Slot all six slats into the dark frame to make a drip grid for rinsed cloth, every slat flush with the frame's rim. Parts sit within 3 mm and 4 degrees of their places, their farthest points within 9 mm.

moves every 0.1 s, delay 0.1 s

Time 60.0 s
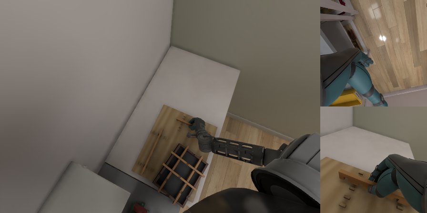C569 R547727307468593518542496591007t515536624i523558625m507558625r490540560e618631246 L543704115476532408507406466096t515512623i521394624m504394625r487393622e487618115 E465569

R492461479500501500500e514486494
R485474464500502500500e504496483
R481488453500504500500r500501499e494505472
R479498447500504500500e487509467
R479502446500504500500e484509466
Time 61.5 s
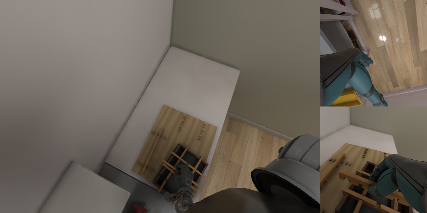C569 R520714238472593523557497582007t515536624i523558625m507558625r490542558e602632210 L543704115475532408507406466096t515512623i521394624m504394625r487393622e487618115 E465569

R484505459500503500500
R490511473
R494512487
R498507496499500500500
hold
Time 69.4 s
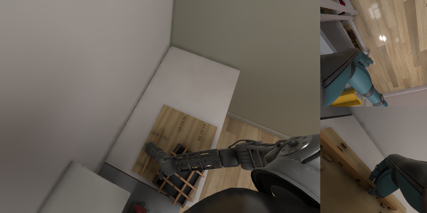C569 R488733272511594532410496543011t515534624i524559625m506560625r490540566e586647257 L543704115476532408507406466096t515512623i521394624m504394625r487393622e487618116 E465569

Rt500501500i500499500m501500500
Rt501506498i500498499m500499499r500500499
Rt502509497m500498499r500500497
Ri499497498
Ri499495499m500496499r500500497
R500495500r500500497
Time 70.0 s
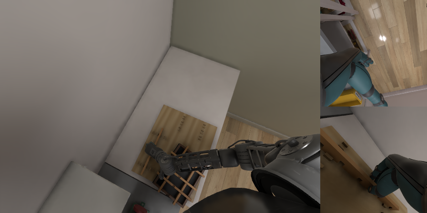C569 R488734272511594532410496543007t515536624i524557626m506558625r490540564e585647257 L543704115476532408507406466096t515512623i521394624m504394625r487393622e487618116 E465569

R500486500i499495499
R500473500t501508498r500500497e510496507
R499461501e513495509
R505456497e518494506
R516460488500502500500r500501498e524493498
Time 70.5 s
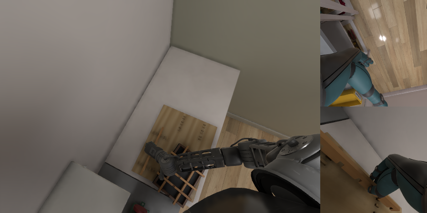C569 R488725272511594532410496543007t515536625i524557626m506558625r490541559e589645259 L543704115476532408507406466096t515512623i521394624m504394625r487393622e487618116 E465569

R529473478500504500500e528491491
R537488471501505500500e530490486
R542498468501506500500
R545502467500506499500
R545503467500506499500
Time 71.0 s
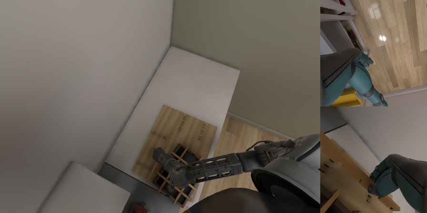C569 R502713261512594531413495549007t515536625i524557626m506558625r490541557e603641254 L543704115476532408507406466096t515512623i521394624m504394625r487393622e487618115 E465569

R544502467500506500500
R543502467500506500500e523485487
R541502470500506500500e520486490
R533506476501504500500
R522511484500503500500
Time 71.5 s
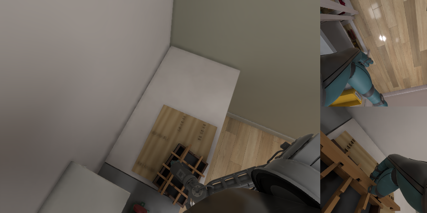C569 R524714244516594529419496558007t515536625i524557626m506558625r490541557e616633247 L543704115476532408507406466096t515512623i521394624m504394625r487393622e487618115 E465569

R511512492
R504507497
hold
hold
hold
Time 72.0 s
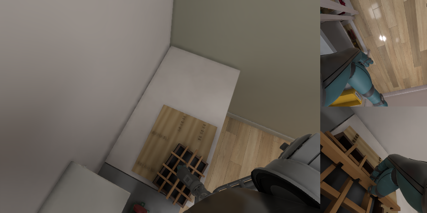C569 R531718240517594529420496560007t515536625i524557626m506558625r490541557e618632245 L543704115476532408507406466096t515512623i521394624m504394625r487393622e487618115 E465569

R500501500499500502500
R500503500498500503500
R500505500498500502500
R500505500499500501500
R499504499
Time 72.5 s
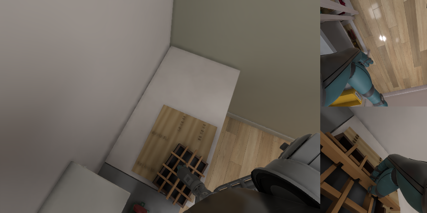C569 R531719240514595527420495560007t515536625i524557626m506558625r490541557e618631245 L543704115476532408507406466096t515512623i521394624m504394625r487393622e487618115 E465569

R500504500
R500506500
R500508500
R500506500
hold
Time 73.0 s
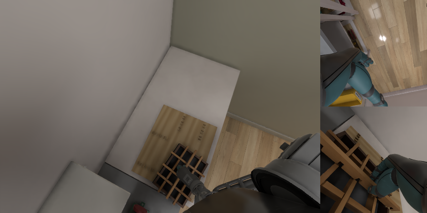C569 R530722239514595527420495560007t515536625i524557626m506558625r490541557e617632245 L543704115476532408507406466096t515512623i521394624m504394625r487393622e487618115 E465569

hold
hold
R500501499
R499503498
R499504497
R498505498
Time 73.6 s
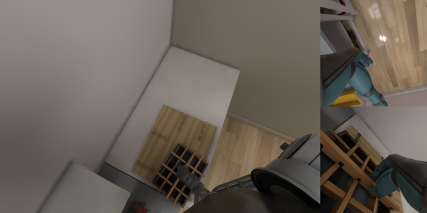C569 R530723239514595527420495560006t515536625i524557626m506558625r490541557e616633245 L543704115476532408507406466096t515512623i521394624m504394625r487393622e487618115 E465569

R499507498
R499508499
R500509500
R500509500
R500509500
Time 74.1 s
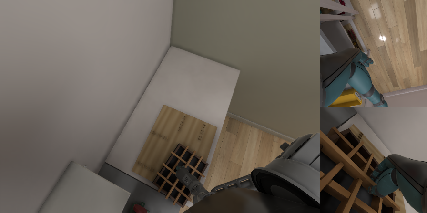C569 R530725239514595527420495560006t515536625i524557626m506558625r490541557e615634244 L543704115476532408507406466096t515512623i521394624m504394625r487393622e487618115 E465569

R500507500
R500504500
R500502500
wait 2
Rt501504499i500498499m500498499
R501501500t501500500i500500501m500500501
Rt500498500i500502500m500502500
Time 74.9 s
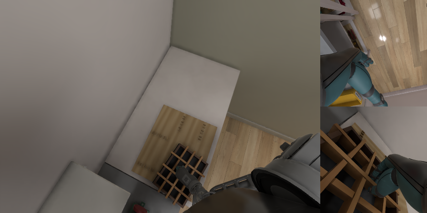C569 R530728239514595527420495560007t514536625i524557626m506558625r490541557e614635243 L543704115476532408507406466096t515512623i521394624m504394625r487393622e487618115 E465569

Rt500496500i500504500m500504500
R500500500t500493500i500508499m500507499r500499502
R500498500t500495500i500506499m500505500r500499505
R499490500t501498500m500502500r500499506
R500481501t501496500i500504500m500504500r500500505
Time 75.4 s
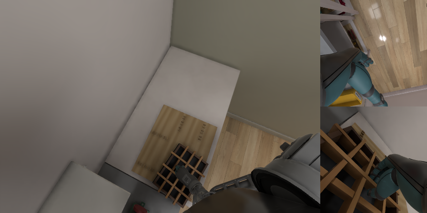C569 R530728239514595527420495560020t514529625i524565625m507565625r490540561e614634243 L543704115476532408507406466096t515512623i521394624m504394625r487393622e487618115 E465569

R503469501t500485500i500515500m500515500r500500504
R507461501e518485510
R516457503
R524457505
R531461506
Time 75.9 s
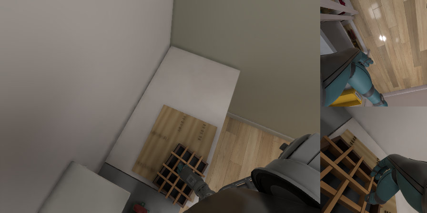C569 R533713239514595527420495560049t514515625i524579625m507579625r490540566e621629247 L543704115476532408507406466096t515512623i521394624m504394625r487393622e487618115 E465569

R531466506
R525474506
R519481504
R510490502
hold
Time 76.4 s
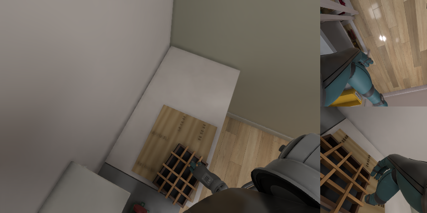C569 R547696242514595527420495560050t514514625i524580625m507579625r490540566e633615255 L543704115476532408507406466096t515512623i521394624m504394625r487393622e487618116 E465569

hold
hold
hold
hold
hold
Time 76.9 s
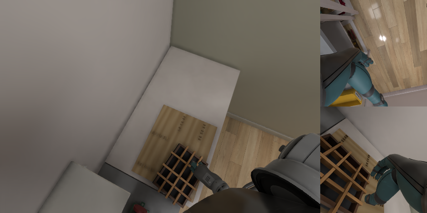C569 R547696242514595527420495560050t514514625i524580625m507579625r490540566e634614256 L543704115476532408507406466096t515512623i521394624m504394625r487393622e487618116 E465569

hold
hold
hold
hold
hold
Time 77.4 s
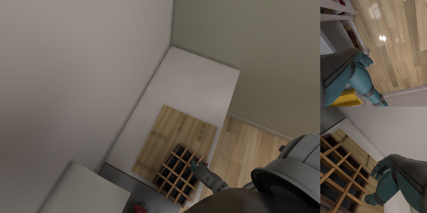C569 R547696242514595527420495560050t514514625i524580625m507579625r490540566e633614256 L543704115476532408507406466096t515512623i521394624m504394625r487393622e487618116 E465569

done
